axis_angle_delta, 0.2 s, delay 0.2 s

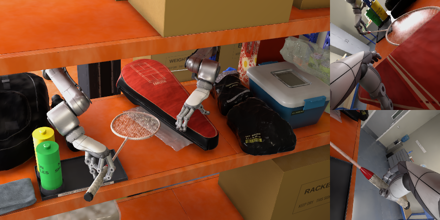R 763 -667 110, 27 -17 -95, 82 56 13, 19, tips 17 41 134, 26 76 136, 6 76 135, -11 46 60. L 730 -151 71, 20 1 -98, -2 100 1, 104, tips 6 35 118, 25 -136 118, 6 -137 118, -11 -137 115. Base. Camera 1613 -1273 1064, -57 61 -55, 70 71 5

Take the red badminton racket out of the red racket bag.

right position: 0.0 0.1 0.1; rotation: 0.55 -0.24 -0.80 0.3; gripper: 0.4; thumb: 1.0 4.3 -2.6; index: -0.3 -2.4 -0.8; middle: 0.0 -2.2 -0.9; ring: 0.0 -0.1 0.1
left position: 0.0 0.0 -4.5; rotation: -0.80 -0.58 -0.15 0.5; thumb: 0.0 0.0 0.0; middle: 0.0 -0.1 -0.1; ring: 0.0 0.0 0.0
base: 0.0 0.0 0.0
